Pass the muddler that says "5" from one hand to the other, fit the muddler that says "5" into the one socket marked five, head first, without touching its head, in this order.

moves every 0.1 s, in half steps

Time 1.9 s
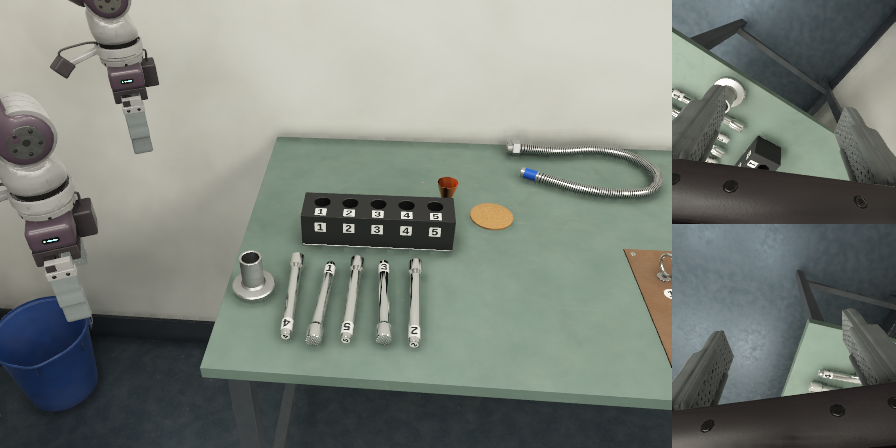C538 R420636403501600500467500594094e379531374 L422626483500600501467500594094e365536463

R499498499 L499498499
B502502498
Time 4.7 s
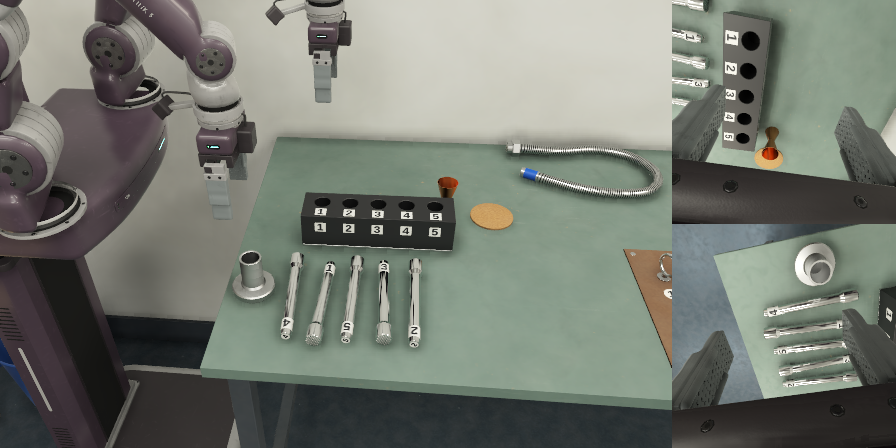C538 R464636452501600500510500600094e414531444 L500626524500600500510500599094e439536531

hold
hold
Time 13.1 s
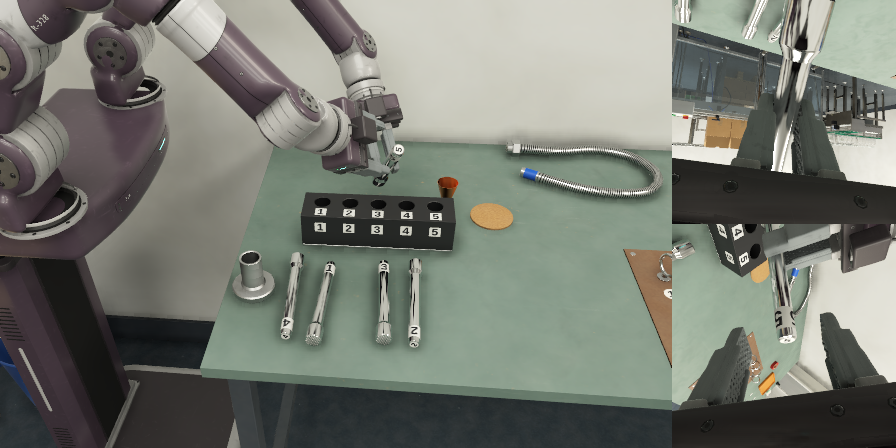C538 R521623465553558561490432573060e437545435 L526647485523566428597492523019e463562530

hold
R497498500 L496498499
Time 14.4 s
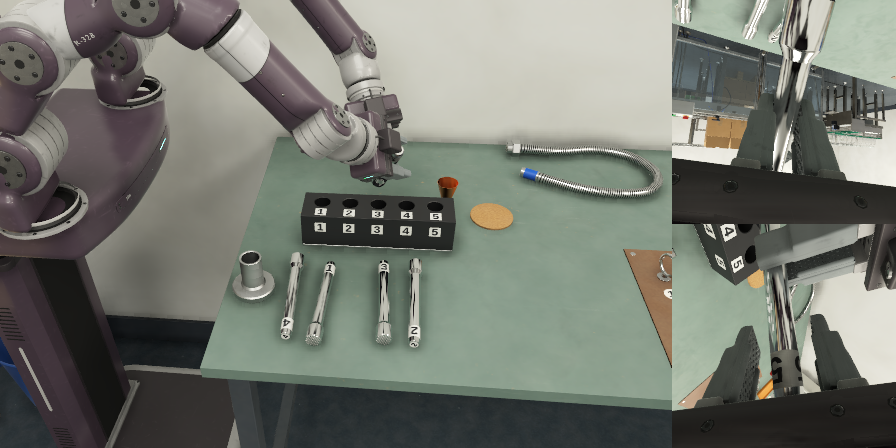C538 R531635477554558560490433574045e448555441 L526648484523566428597492523019e463562530

hold
hold
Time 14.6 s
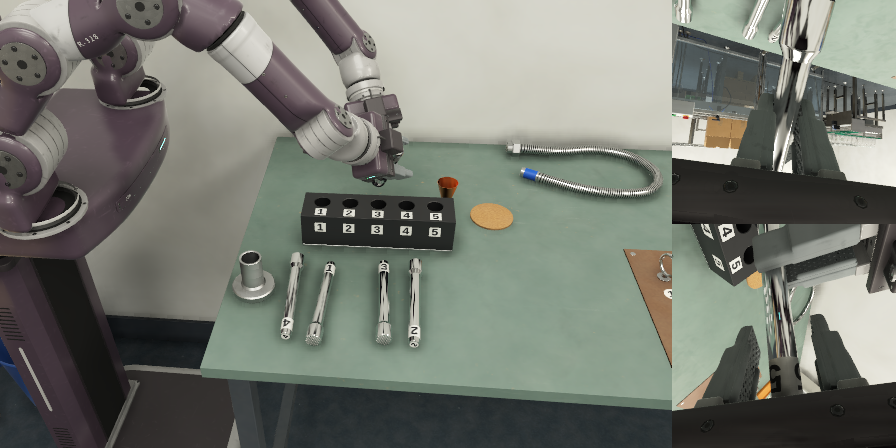C538 R532636477555558560490433574045e449556441 L526648484523566428597492523019e463562530

hold
R499498499500500500460
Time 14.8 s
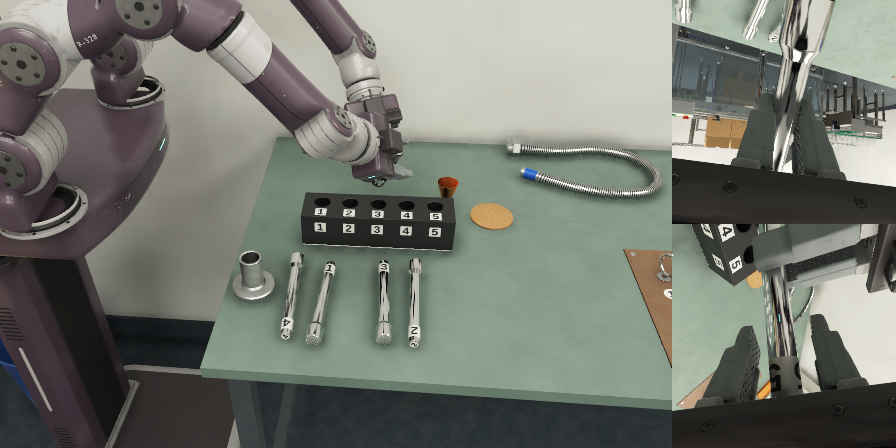C538 R532636477555558560490433574045e449556441 L526648484523566428597492523019e463562530

R497498500500500500460
R497498500500500500467
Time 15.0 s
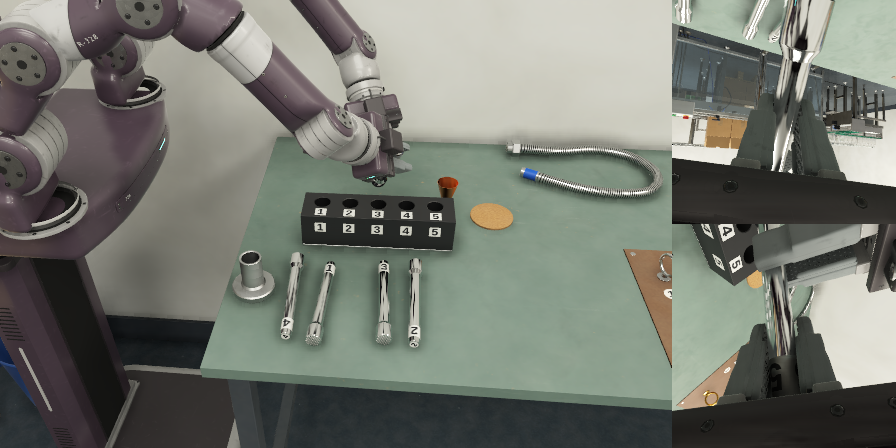C538 R532636477555558560490433574023e449556441 L526648485523565428597492523019e463562530

hold
L497496500500498500500
hold
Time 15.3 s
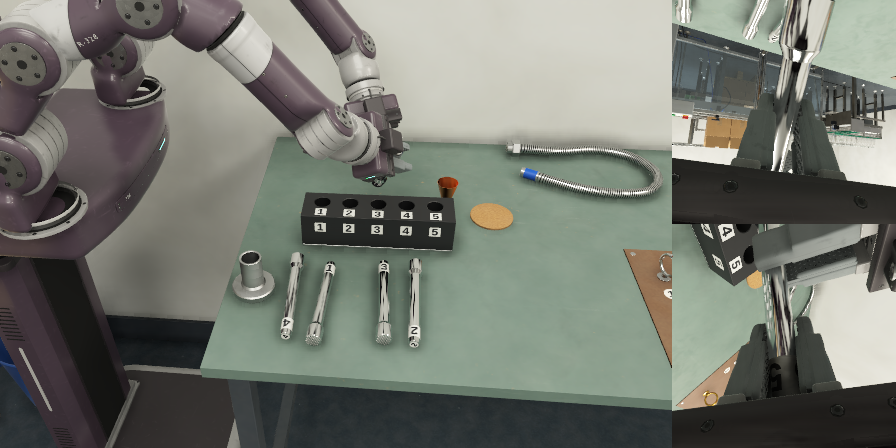C538 R532636477554558561490433573023e449556441 L526648485523566428597492523019e463561530

hold
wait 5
L497498500499500499526
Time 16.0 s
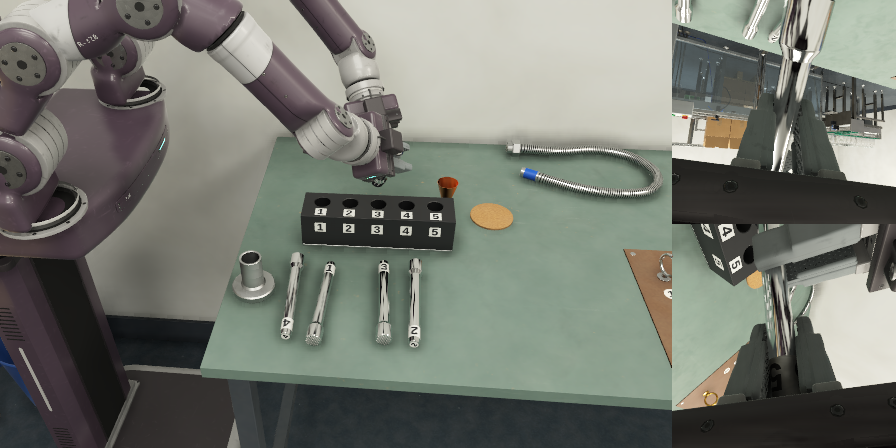C538 R532636477554558561490433573023e449556441 L526648484523566428597492524019e463561530

hold
hold
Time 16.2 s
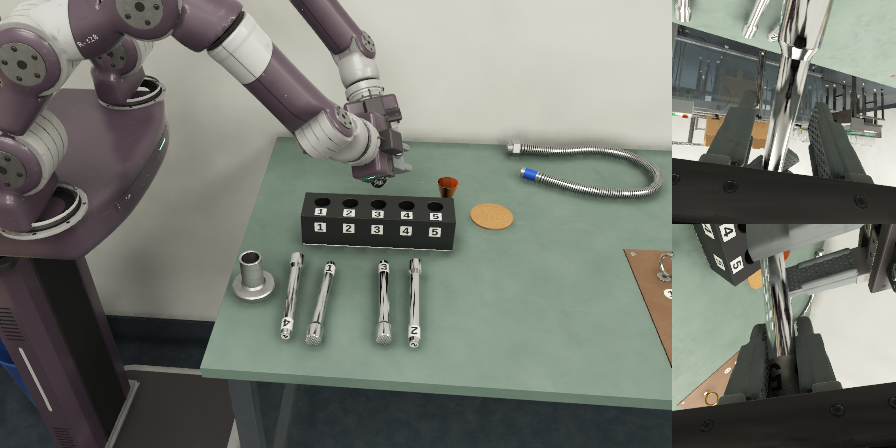C538 R532636477554558560490433574023e449556441 L526647484523565428597491523045e463561530

hold
L496494504500500500525
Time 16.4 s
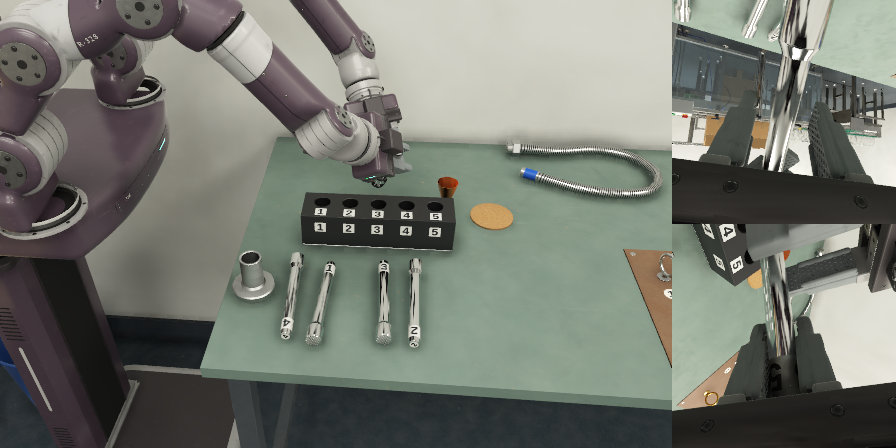C538 R532636477554558560490433574023e449556441 L526647485523565428597491524045e463561530

L494486514
L492476531501500501524
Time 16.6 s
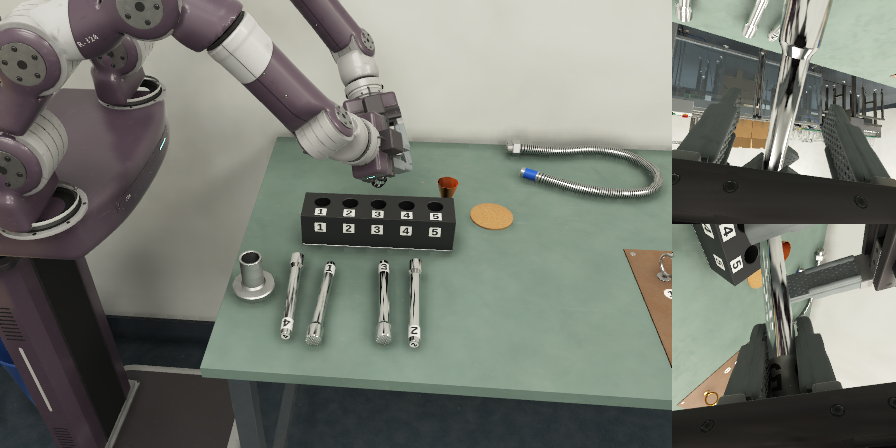C538 R532636477554558560490433574023e449556441 L526646486523565428597491524070e462561531

R500496503499500499500 L489466551504498501500
R509496511492500500500 L496472572508496503500
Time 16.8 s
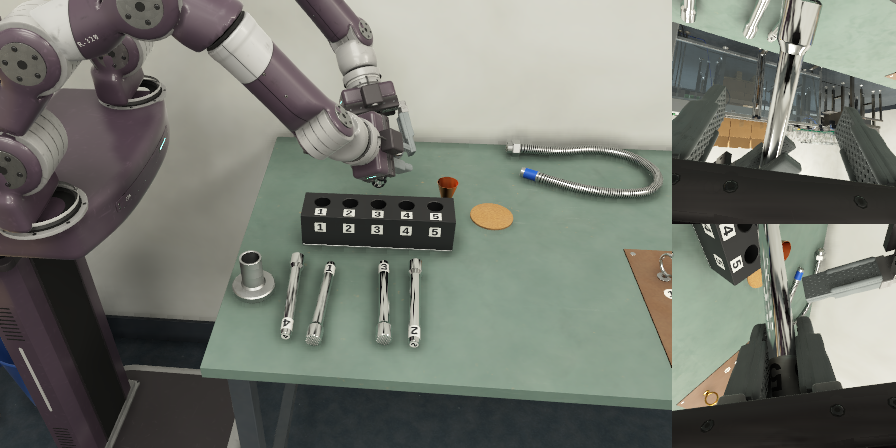C538 R532636477555559560490434574023e449556442 L525643492524566429597492524094e460557534

R518496524482498501500 L510488586517492506500
R527496535473496502500 L522506598523490508500
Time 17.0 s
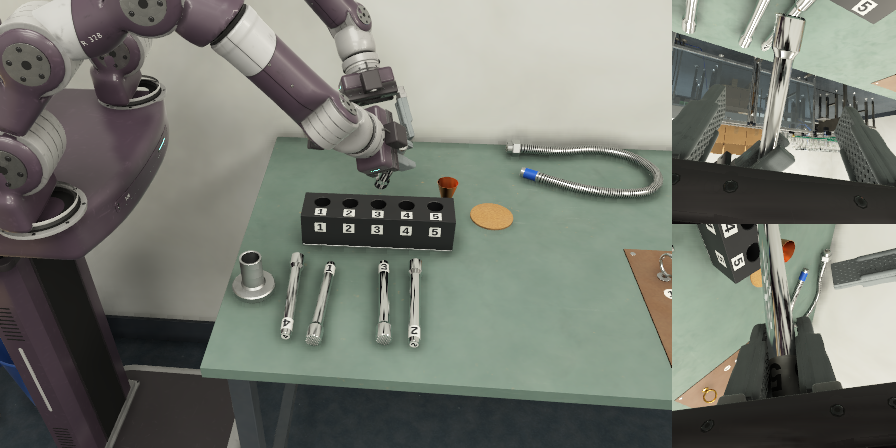C538 R534636480554563556490439579023e450555444 L525641501524571434596492527094e459556537

R536492544469494500500 L529516605527488510500
R541490547465494499500 L529520602528488508500
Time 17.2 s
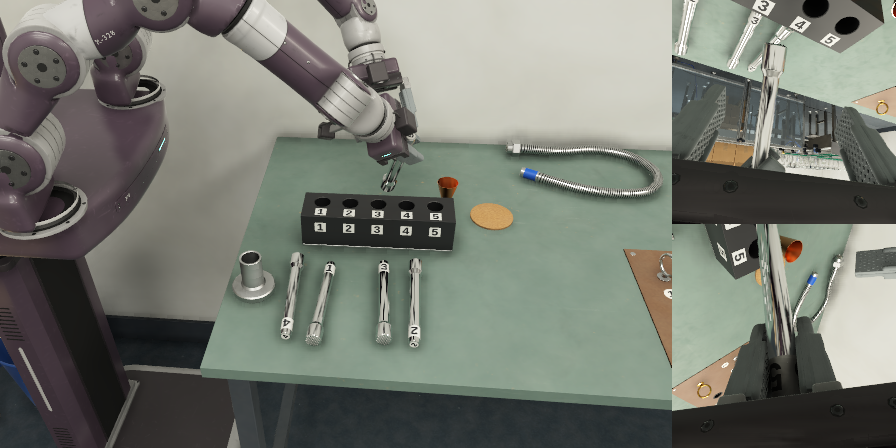C538 R538636485552570549488449585023e452556449 L529643512524577442595493530094e460556541

R543488548465494496500 L524518592525488508500
R543490548465494493500 L517512568520490506500
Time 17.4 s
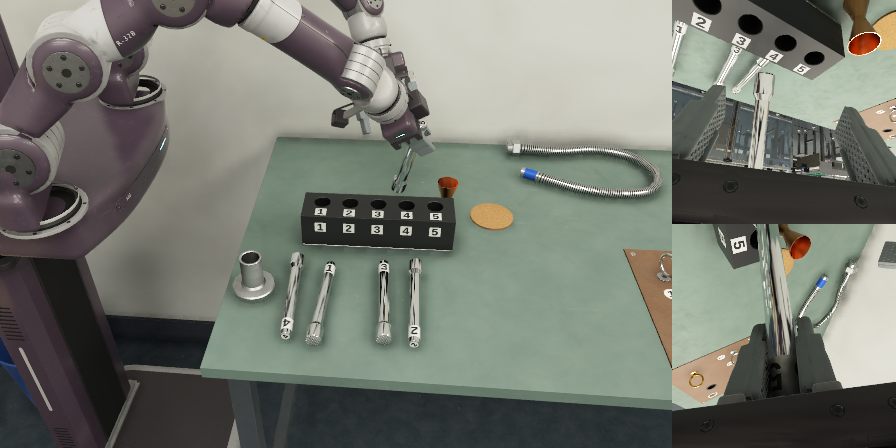C538 R544635490552576539485463592023e454557454 L532645523524583450594493534094e462557544

R544490547466494492500 L507506535511494503500
R543492545466494489500 L501502513507498501500
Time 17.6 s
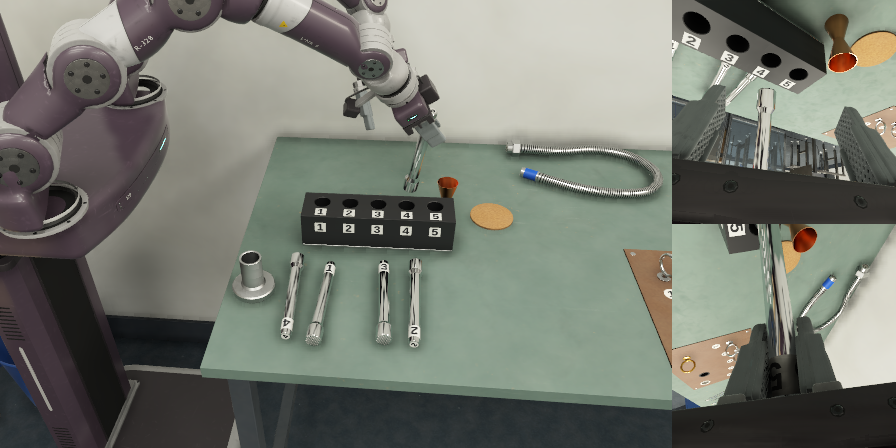C538 R547634494553579532483473595023e457561460 L533646527524585454593493535094e462558545

R541500541469494486500 L500498503
R534510534476496487500
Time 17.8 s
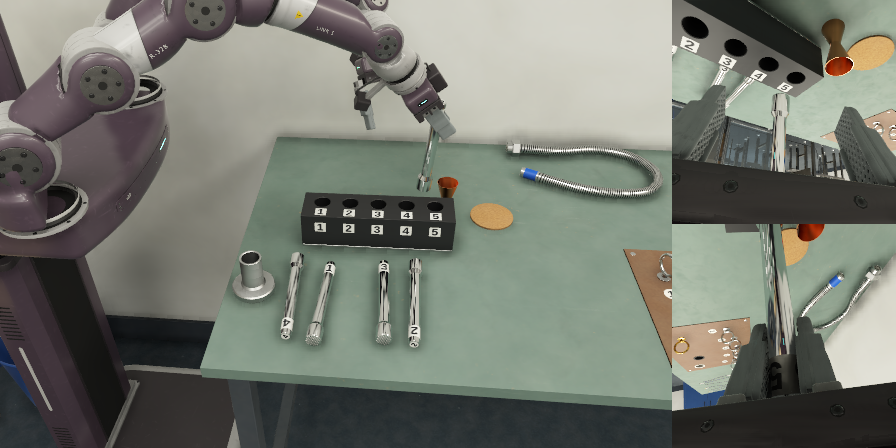C538 R554634500556580521479489597023e459567465 L533647528524586456593493535094e462558545

R526524525482498490500
R513524516489498492500
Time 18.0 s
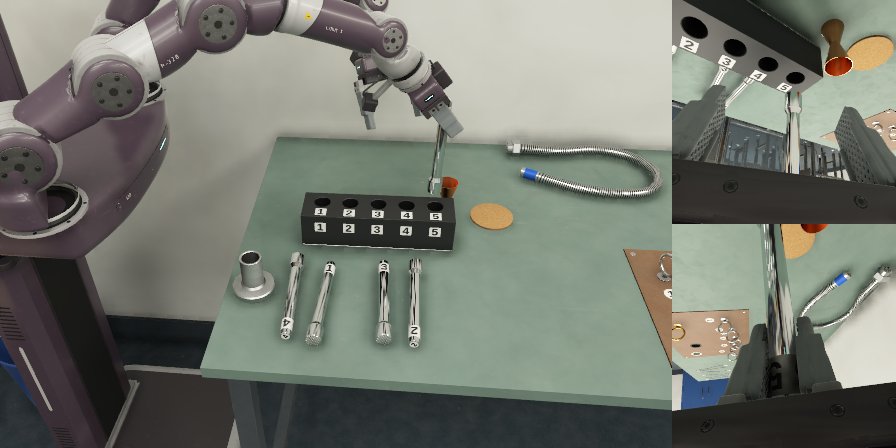C538 R557637504559579515478498597023e461573469 L533646528524586456593492536094e462558545

R501518504
R497508497499500499500
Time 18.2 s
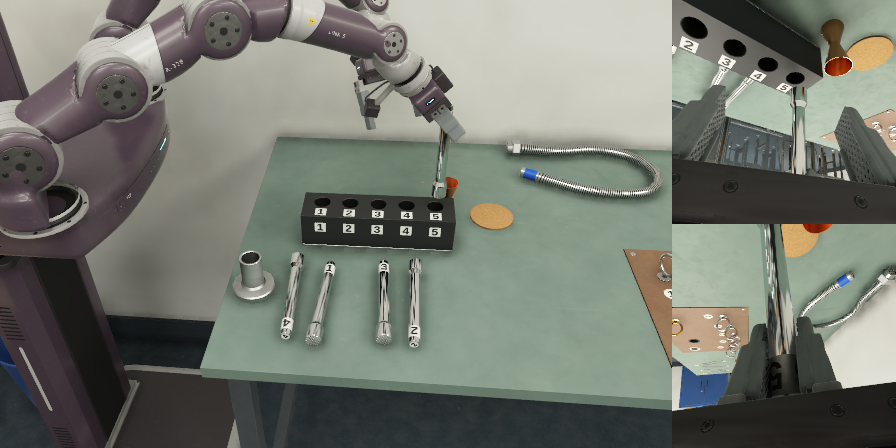C538 R558639505561578514477500597023e461575470 L533647528524586456593492536094e462558544

hold
hold
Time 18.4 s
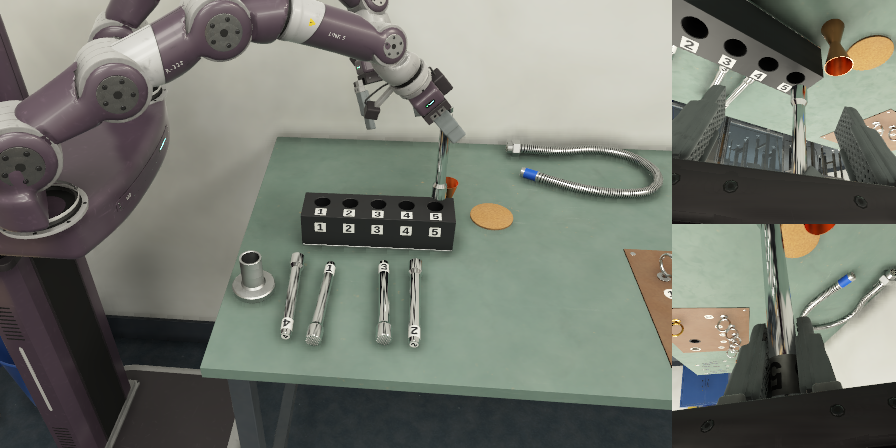C538 R558640505561578514477500597023e461575470 L533646528524586456593492536094e462558544

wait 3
R496496496 L497498497
hold
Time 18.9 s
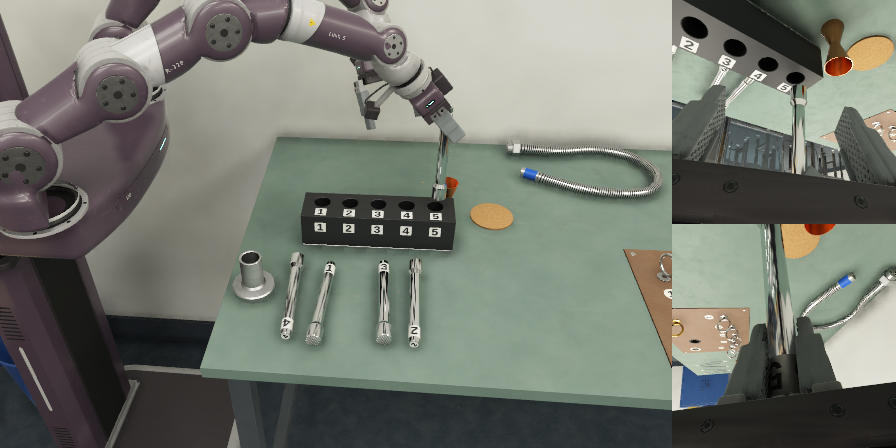C538 R558640505561578514477500597023e461575470 L533647528524586456593492536094e462558545

R496496496
L497496497
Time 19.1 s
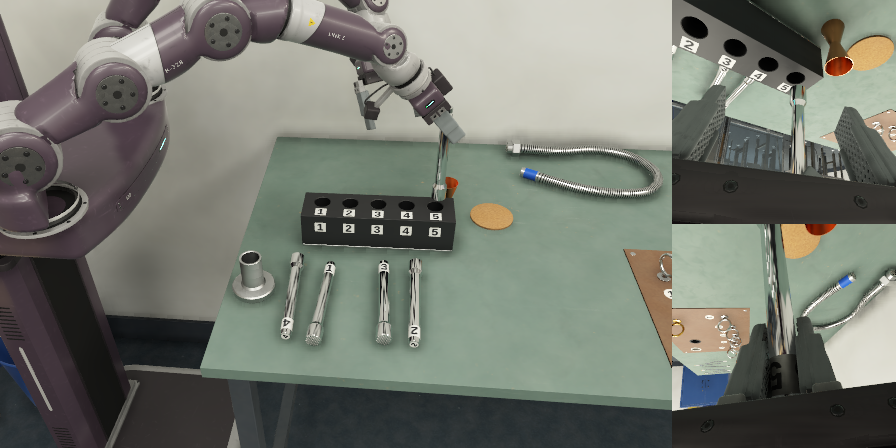C538 R558640504561578514477500597023e461575470 L533647528524586456593492536094e463558544

hold
L497498497
R496500499
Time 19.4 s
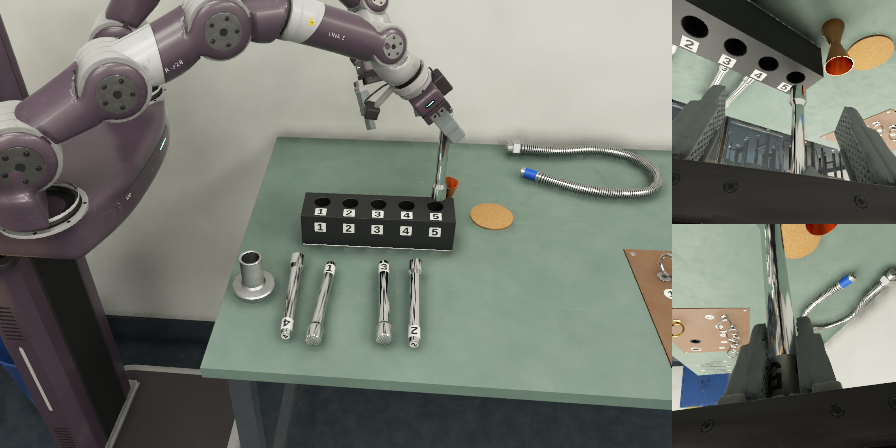C538 R558640504561578514477500597023e461575470 L533646528524586456593492536094e462558544

R496504499501500501500
R494508497500500503500
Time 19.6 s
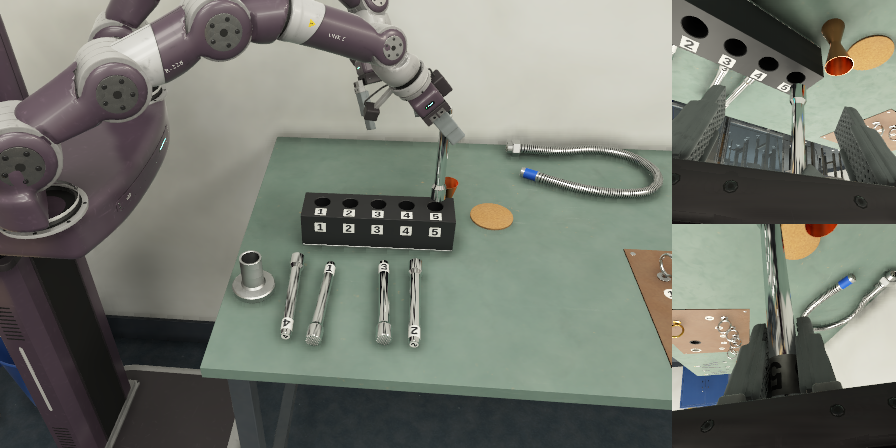C538 R558640504560579514477500597023e461575470 L533647528524586456593492536094e462558544

R494508497
R496508499
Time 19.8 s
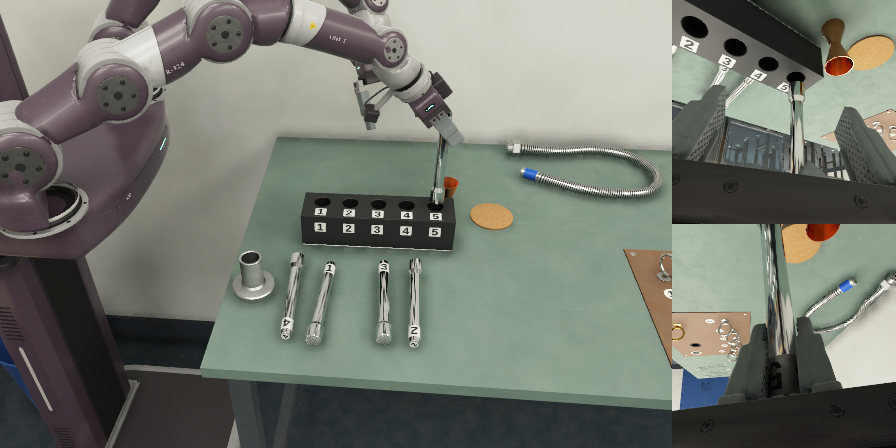C538 R558642504560579514477500597023e462576470 L533647528524586456593492536094e462558544

R496508499500500503500
R496508499
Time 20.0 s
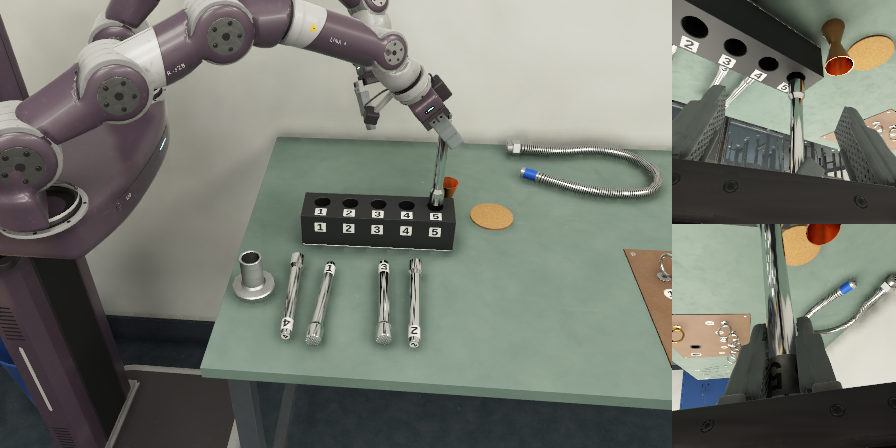C538 R558643504559580514477500597023e462577470 L533647528524586456593492536094e462558544

R496508499
R497508497
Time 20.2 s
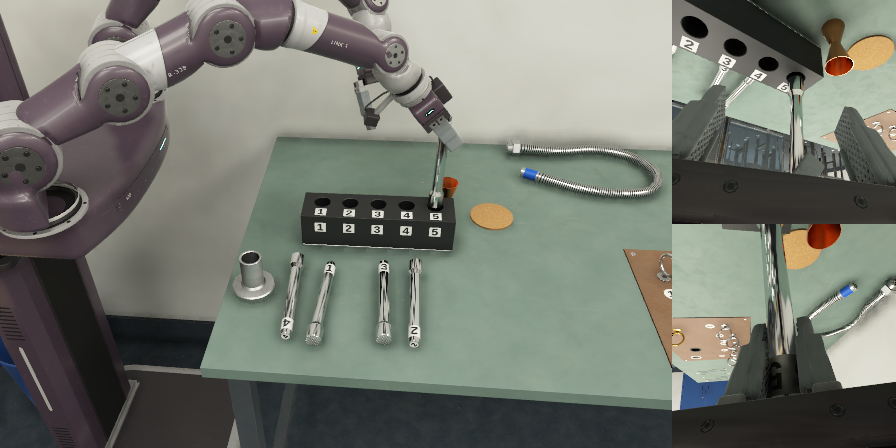C538 R558644504559580514477500597023e462577470 L533647528524586456593492536094e462558544

R497508497
R496506499
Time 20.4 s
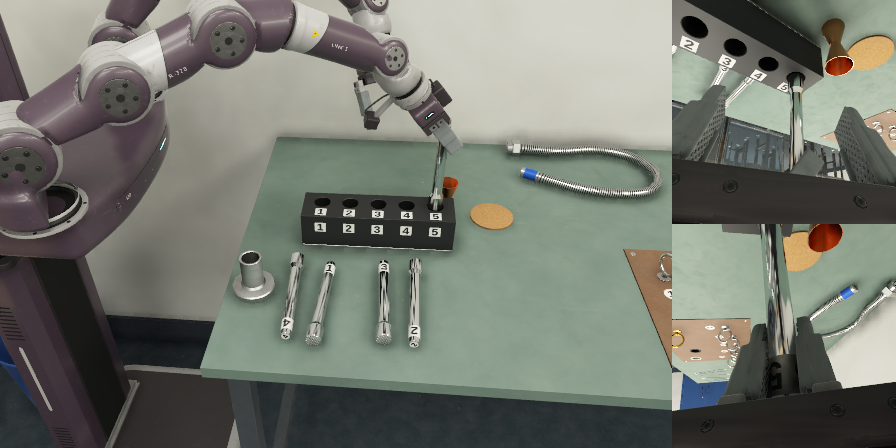C538 R558646504559580514477500597023e463578470 L533647528524586456593492536094e462558544

R496508499
R496508499
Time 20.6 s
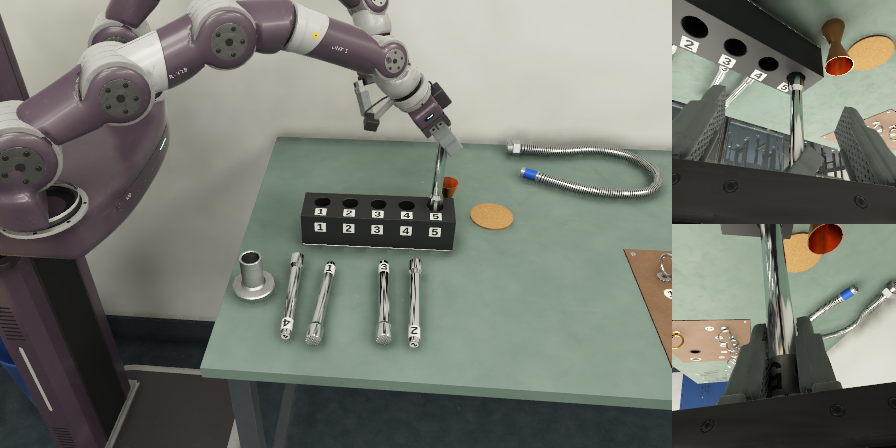C538 R558647505559580514477500597023e463579471 L533647528524586456593492536094e462558544

R497508497
R497508497
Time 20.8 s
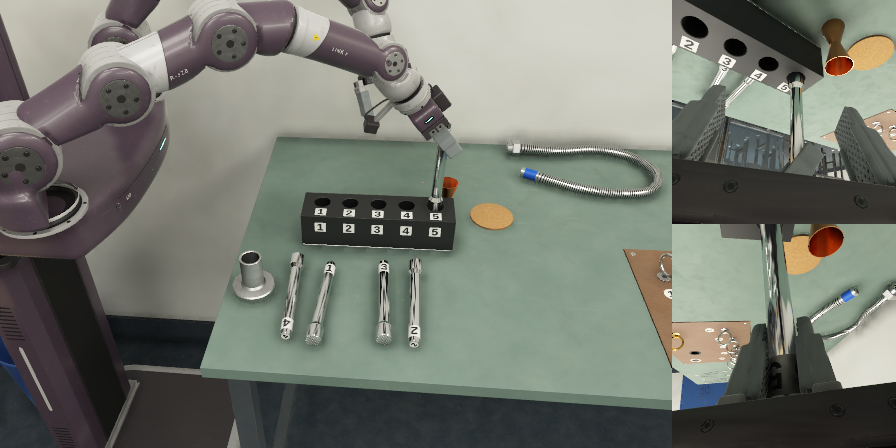C538 R558648505559580514477500597023e463579471 L533647528524586456593492536094e462558544

R497508497
R496508499
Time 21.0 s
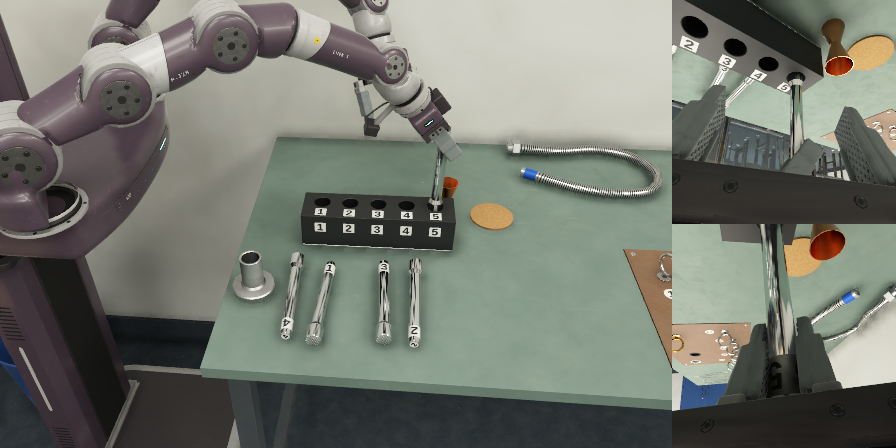C538 R558649504559580514477500597023e463580471 L533647528524586456593492536094e462558544

R496506499
R496506499
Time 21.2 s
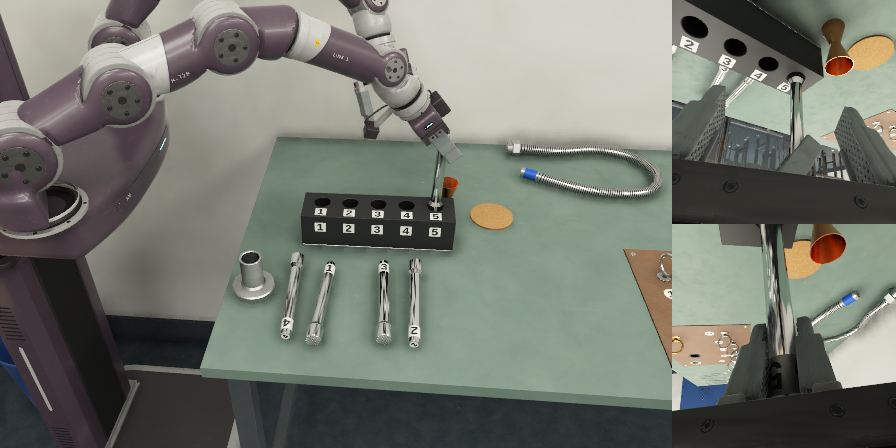C538 R558651505559580514477500597023e463580471 L533647528524586456593492536094e462558544

R497508497
R497508497
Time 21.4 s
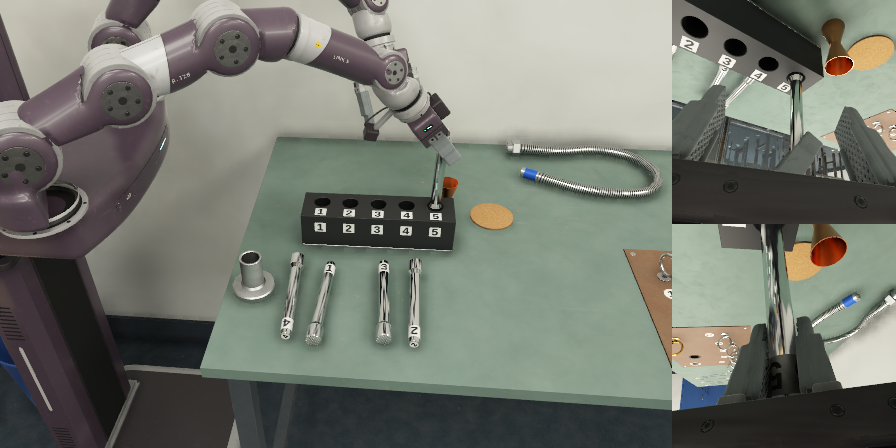C538 R558652505559580514477500597023e464581471 L533647528524586456593492536094e462558544

R497506497
R496508499
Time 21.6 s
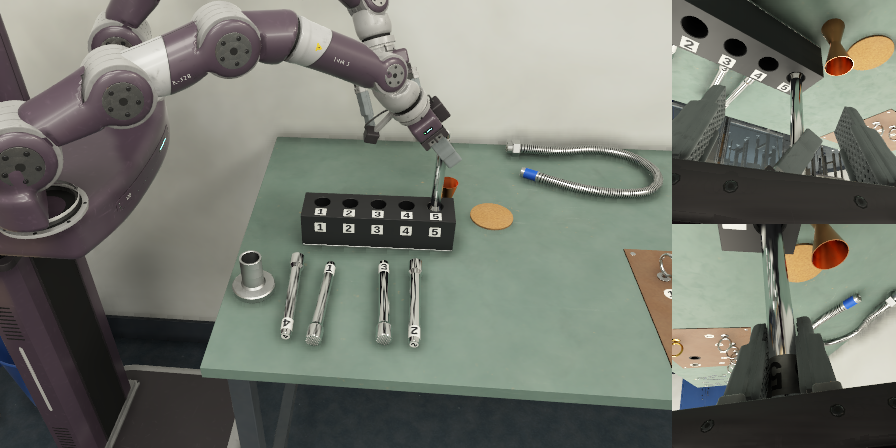C538 R558653504559580514477500597023e464582471 L533647528524586456593492536094e462558544

R496508499
R496508499
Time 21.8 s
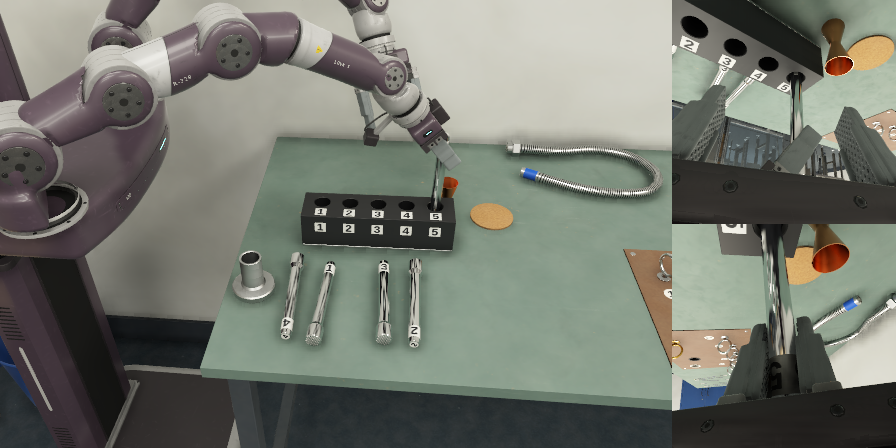C538 R558654505559580514477500597023e464583471 L533647528524586456593492536094e462558544

R497508497
R497508497
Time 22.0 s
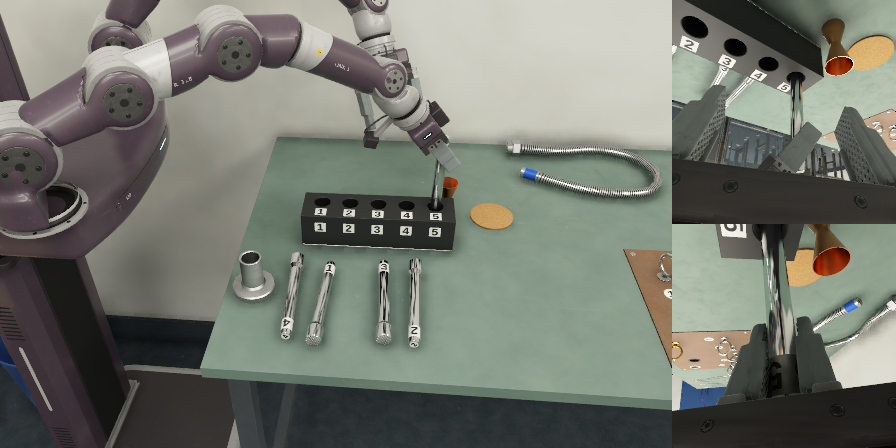C538 R558655505559580514477500597023e464583471 L533647528524586456593492536094e462558544

R497506497
R494508497
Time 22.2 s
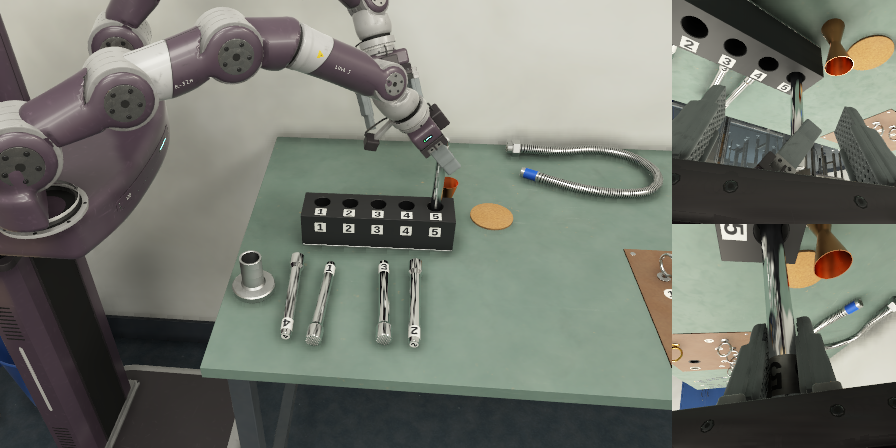C538 R558657504559580514477500597023e464584471 L533647528524586456593492536094e462558544

R494508497
R496508499
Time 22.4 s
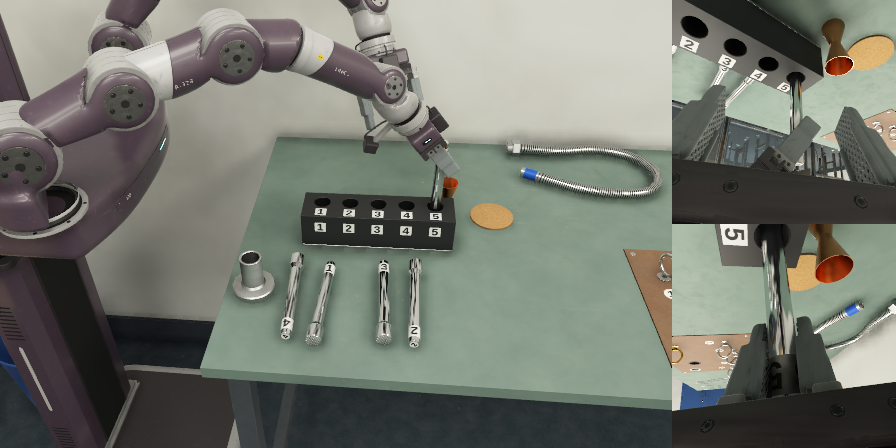C538 R558658504559580514477500597023e465585471 L533647528524586456593492536094e462558544

R499506499
R497508497
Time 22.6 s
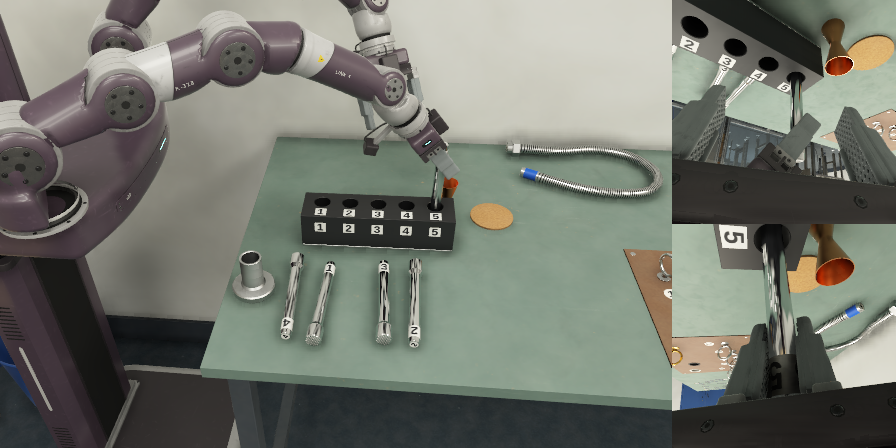C538 R558659505559580514477500597023e465586471 L533647528524586456593492536094e462558544

R496508499
R496508499
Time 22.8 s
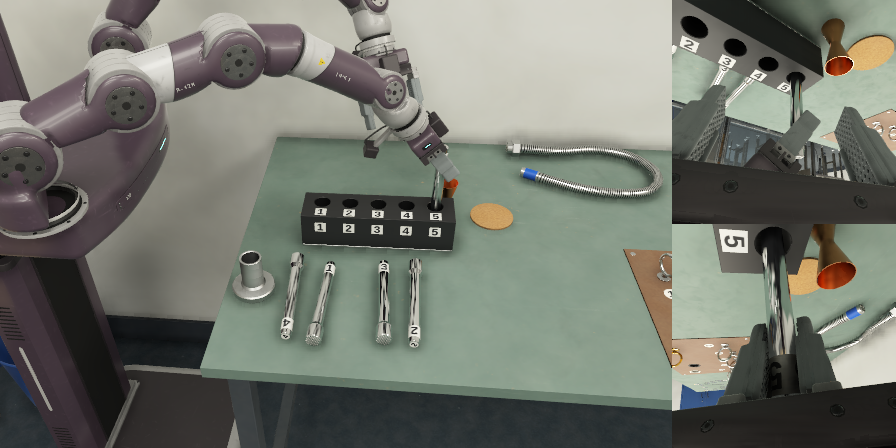C538 R558661504559580514477500597023e465586471 L533647528524586456593492536094e462558544

R497506497
R497506497
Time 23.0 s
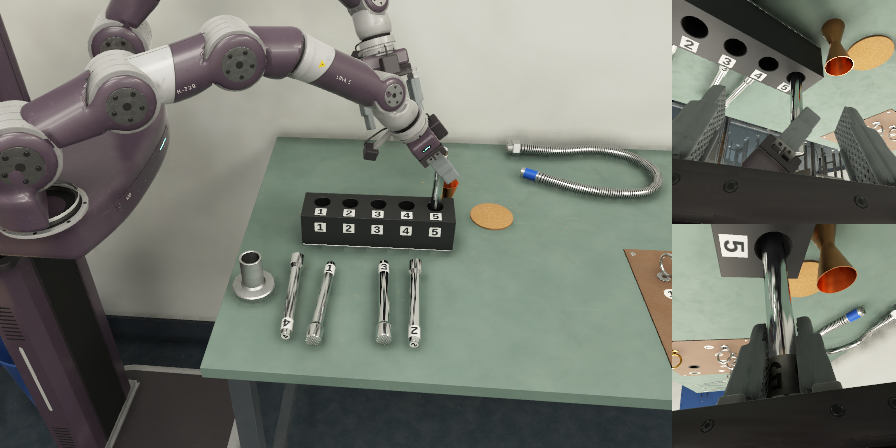C538 R558662504559580514477500597023e465587471 L533647528524586456593492536094e462558544

R496508499
R496508499
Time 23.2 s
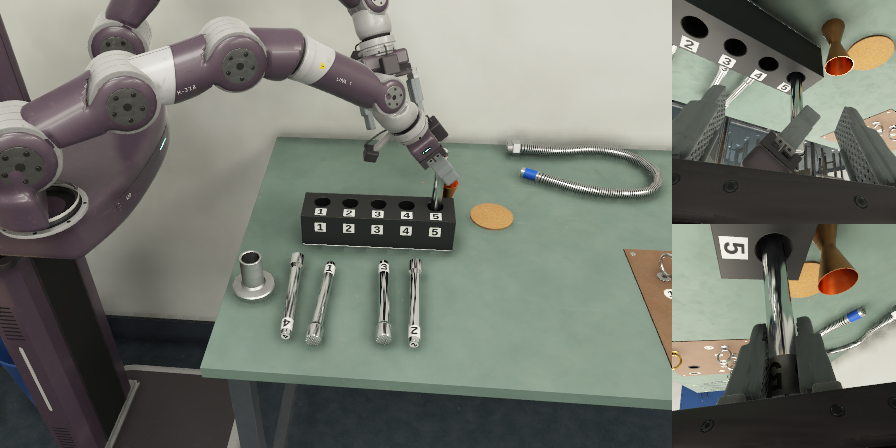C538 R558662504559580514477500597023e465587472 L533646528524586456593492536094e462558544

R496512499500500500500
R497498497
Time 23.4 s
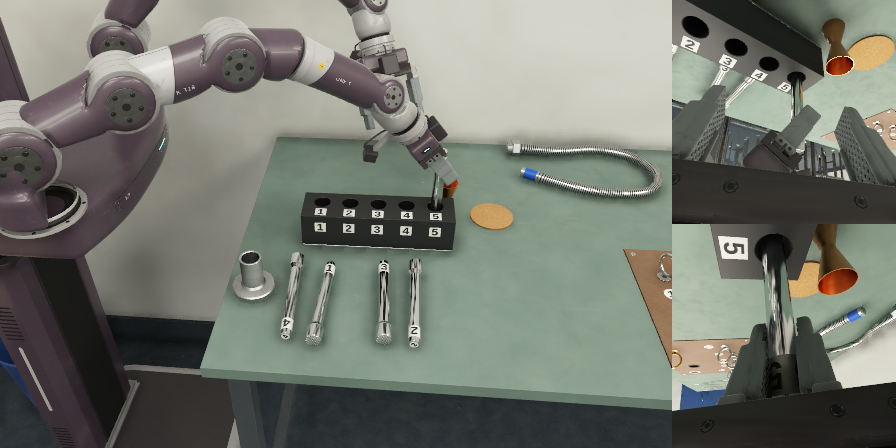C538 R558662505559579514477500597023e465588472 L533646528524586456593492536094e463558544

hold
hold
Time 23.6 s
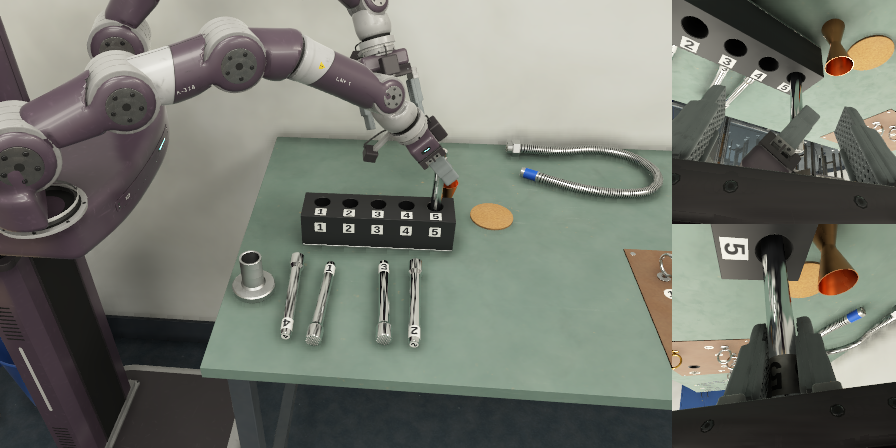C538 R558662504559580514477500597023e465588471 L533647528524586456593493536094e463558544

hold
hold
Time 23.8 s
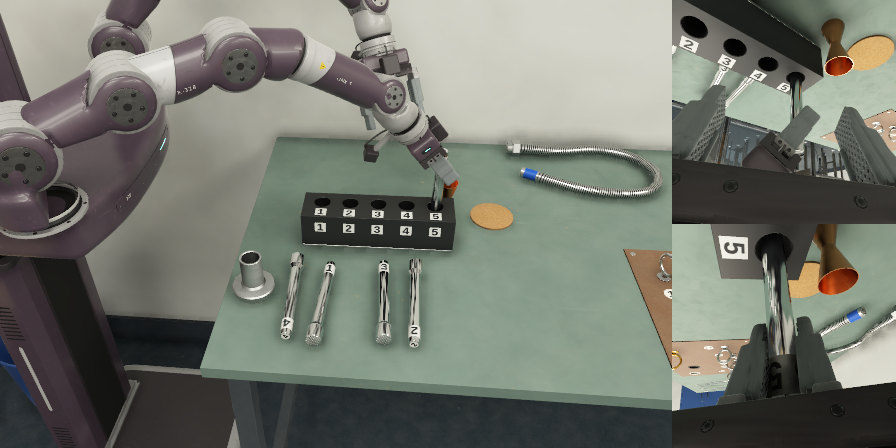C538 R558662504559580514477500597023e465587471 L533647528524586456593492536094e463558544

hold
R499498499500500500532
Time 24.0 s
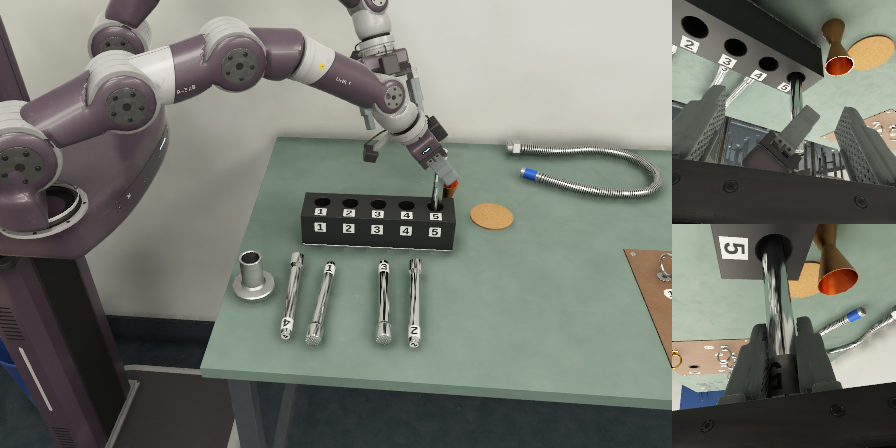C538 R558662504559580514477500597023e465587471 L533646528524586456593492536094e463558544

hold
R496498499
